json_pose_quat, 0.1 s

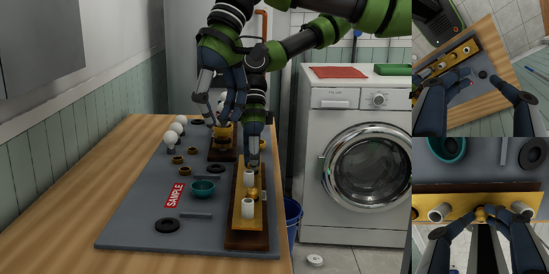R 382 40 77, -1 -1 -100, 8 -100 1, 15, tips 0 -17 145, 12 15 146, -12 16 146. L 437 287 271, 0 0 -100, 57 82 0, 33, tips 0 25 145, 12 -25 147, -12 -25 147. Base. Camera 373 971 470, 12 -94 -33, -99 -13 -1
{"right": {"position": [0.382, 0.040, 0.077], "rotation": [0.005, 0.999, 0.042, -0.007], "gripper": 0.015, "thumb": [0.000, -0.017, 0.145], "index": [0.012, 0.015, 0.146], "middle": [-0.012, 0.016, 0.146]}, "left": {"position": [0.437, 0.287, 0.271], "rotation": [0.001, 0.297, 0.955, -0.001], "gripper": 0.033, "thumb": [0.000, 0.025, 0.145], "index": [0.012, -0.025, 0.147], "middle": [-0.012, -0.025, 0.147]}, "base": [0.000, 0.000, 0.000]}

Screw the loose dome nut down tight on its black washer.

{"right": {"position": [0.382, 0.039, 0.078], "rotation": [0.002, 0.979, -0.205, 0.000], "gripper": 0.001, "thumb": [0.000, -0.007, 0.141], "index": [0.012, 0.007, 0.144], "middle": [-0.012, 0.008, 0.143]}, "left": {"thumb": [0.000, 0.025, 0.146], "middle": [-0.012, -0.024, 0.147]}}
